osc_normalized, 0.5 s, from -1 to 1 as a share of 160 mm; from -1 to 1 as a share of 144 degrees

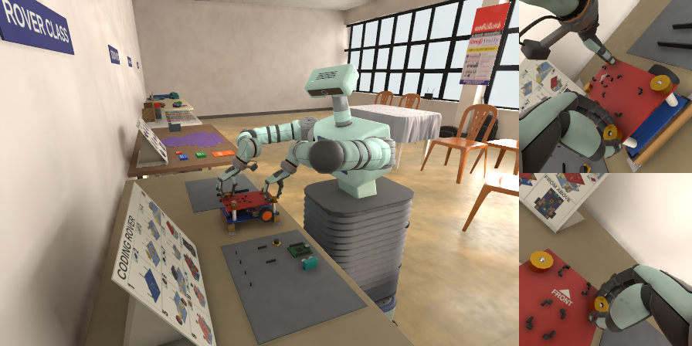R 583 -41 102, 0 0 -100, 99 -12 -1, 20, tips 13 24 104, 20 55 105, 5 57 106. L 425 52 103, 0 -1 -100, -100 3 0, 20, tips 12 -23 104, 20 -56 105, 6 -56 105. Base. Camera 793 930 560, -31 -88 -35, -94 34 -1

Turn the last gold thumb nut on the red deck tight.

[-0.004, 0.002, 0.006, -0.002, 0.000, 0.395, 0.36, -0.002, -0.022, 0.001, 0.002, 0.019, 0.002, 0.000, 0.021, 0.001, -0.008, 0.001, -0.004, 0.001, 0.005, -0.396, 0.97, 0.006, -0.081, -0.019, -0.002, 0.041, -0.010, -0.003, 0.030, -0.018, 0.000, 0.000, 0.000]
